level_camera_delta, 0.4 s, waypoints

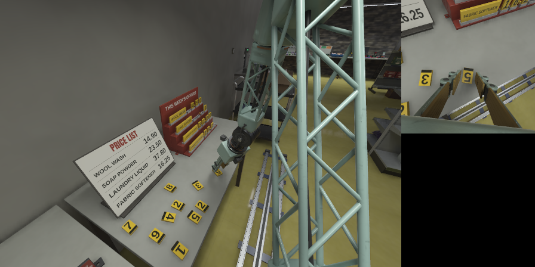R 107 628 653, -22 90 38, 86 0 51, 48. Base. Head -23 32. Camera 689, 0 53 85, 100 0 0

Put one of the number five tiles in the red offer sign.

R501531499500501500500 B500500500
